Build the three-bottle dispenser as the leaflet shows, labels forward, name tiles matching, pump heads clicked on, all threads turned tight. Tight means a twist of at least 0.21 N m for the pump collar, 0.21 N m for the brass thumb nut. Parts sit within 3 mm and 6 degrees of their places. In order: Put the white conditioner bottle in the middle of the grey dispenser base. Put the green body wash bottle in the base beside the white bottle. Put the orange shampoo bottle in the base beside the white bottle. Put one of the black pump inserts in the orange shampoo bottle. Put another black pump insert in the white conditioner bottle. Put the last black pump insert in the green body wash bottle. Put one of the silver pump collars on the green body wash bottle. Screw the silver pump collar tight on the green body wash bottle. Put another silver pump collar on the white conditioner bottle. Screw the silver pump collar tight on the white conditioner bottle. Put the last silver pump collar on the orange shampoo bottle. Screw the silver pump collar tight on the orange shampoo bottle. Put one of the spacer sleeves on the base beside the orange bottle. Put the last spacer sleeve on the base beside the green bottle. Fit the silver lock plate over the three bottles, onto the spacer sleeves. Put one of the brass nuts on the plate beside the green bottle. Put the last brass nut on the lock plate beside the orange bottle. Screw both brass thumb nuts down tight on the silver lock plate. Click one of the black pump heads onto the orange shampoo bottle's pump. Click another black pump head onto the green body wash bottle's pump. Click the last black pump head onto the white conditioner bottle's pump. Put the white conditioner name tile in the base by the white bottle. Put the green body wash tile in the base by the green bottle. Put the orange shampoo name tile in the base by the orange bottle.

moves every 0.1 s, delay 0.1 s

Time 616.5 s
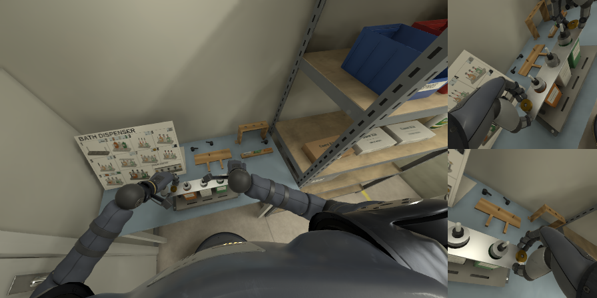C554 R510656322500600500498500600031t515523625i524570626m506570626r490540566l479539559e587622274 L446656308500600500470500405035t515478624i523428625m507428625r490459565l478460558e398617216

Rt501519494i499492497m499491496r500500497l500500498 Ll500501501
R500499499500500500500t503528489i498488495m499487494
R500499500r500500497l500500497
Rt503523491i499492497m500486494r500500497
Rt502524491m500485494l501501498
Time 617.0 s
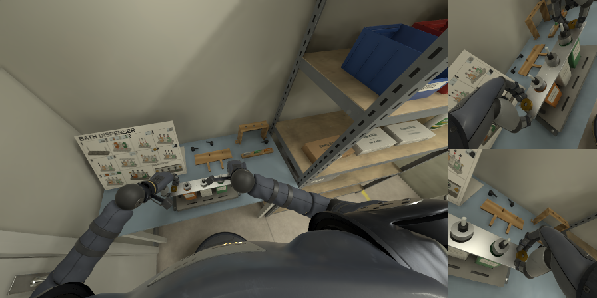C554 R510656322500600500494500600017t516532623i523561623m506567625r490540563l479540557e589621274 L446656308500600500470500405035t515478624i523428625m507428625r490460566l479461560e399617216

Rt501522491i499493498m499486494r500500497l501501498
Rt497520492i499493498m499485494l500501498
Rr500500497l500500498
R502499500500502500500t497522491i499492497m500482493l500500498e501499503
R502499500500506500500r500501498l500501498
